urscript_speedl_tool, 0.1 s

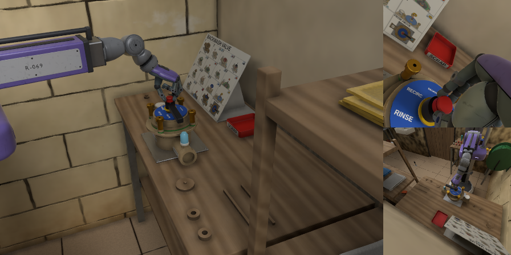R -100 505 1130, 0 100 -2, 97 1 23, 17, tips 15 31 122, 24 62 123, 6 63 123, -8 28 65, -16 31 57. Base. Camera 694, -2 49 87, 100 4 0

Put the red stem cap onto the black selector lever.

speedl(in_tool([-0.013, 0.001, 0.011, 0.00, 0.00, 0.00]), a=5)
rq_move(250)
set_thumb([0.000, 0.000, 0.000])
set_index([0.000, 0.000, 0.000])
set_middle([0.000, 0.000, 0.000])
set_ring([0.000, 0.000, 0.000])
set_little([0.000, 0.000, 0.000])
set_base([0.000, 0.000, 0.00])
